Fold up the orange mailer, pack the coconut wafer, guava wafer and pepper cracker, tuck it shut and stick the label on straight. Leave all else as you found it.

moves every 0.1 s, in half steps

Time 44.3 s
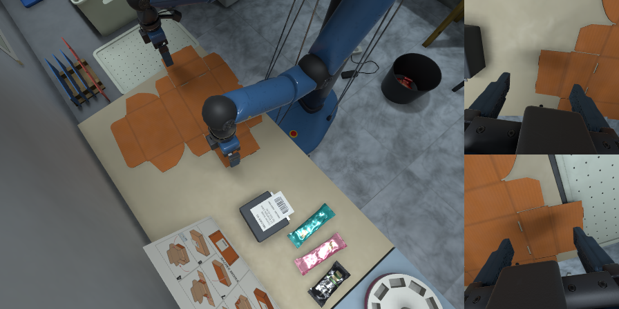C570 R425682416500600500453500588094e494639458 L486676319500600500453500588094e549642363

B523487513
B519489511
B515491509
B511493507
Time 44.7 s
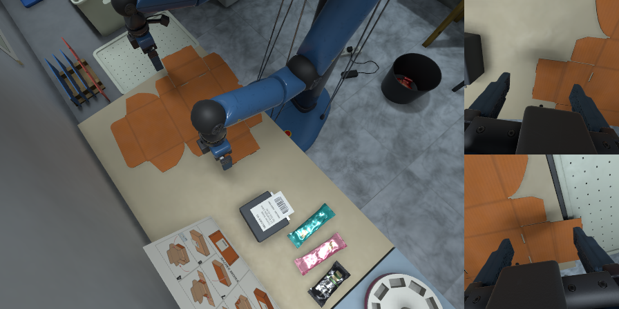C570 R417682412500600500450500587094e483639456 L481676316500600500450500587094e542642363

B507496504
hold
hold
hold
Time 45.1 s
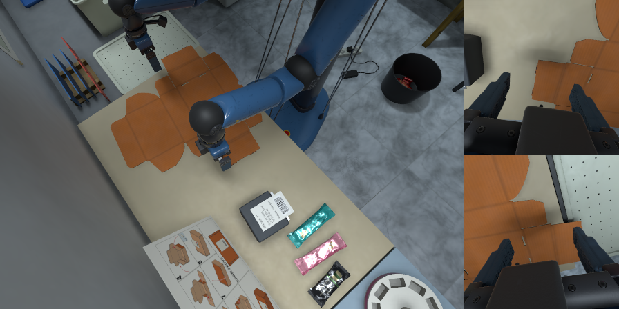C570 R416682411500600500450500587094e481639455 L480675316500600500450500587094e540642362

R496542511500500500460 L483536514500500500460
R487586522500500500460 L461574528500500500460
R483604526500498500460 L454588535500500500460
R483594523 L452588533500500500460
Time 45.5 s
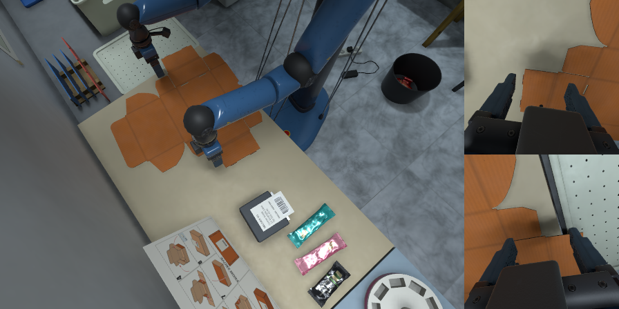C570 R414700416501600500449500586076e482640457 L473691322501600500450500587070e539642365

R490556516498500501460 L457588532498500501460
R498516504498500501460 L462580530500498503460
R503498500501500502460 L476548518500498503460
R503498500501500502460 L490514506500500503464
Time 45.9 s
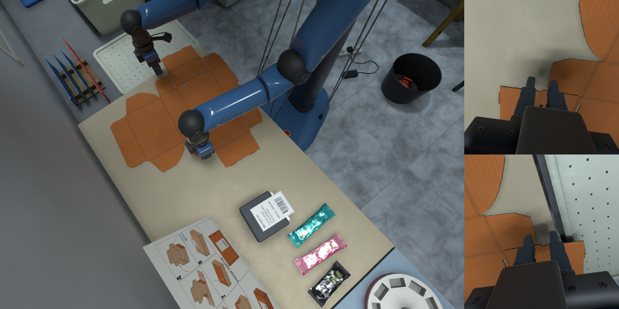C570 R413704417500600500449500586018e481640458 L466705327500600500449500586014e535640366

R500500500 L498500501
L501500502500500500500
hold
hold
hold
